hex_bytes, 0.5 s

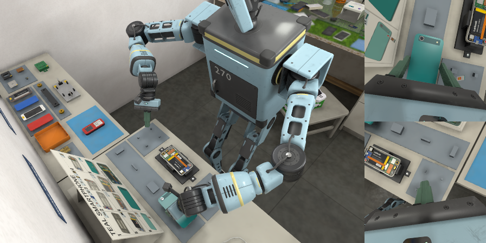R -199 893 776, -8 86 -50, -99 0 17, 0. L -60 936 401, -31 89 33, 74 0 67, 76. Base. Camera 1845, -3 75 66, 100 4 0

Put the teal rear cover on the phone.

800800800800800800FFFC05B2598D81681F803572800800800
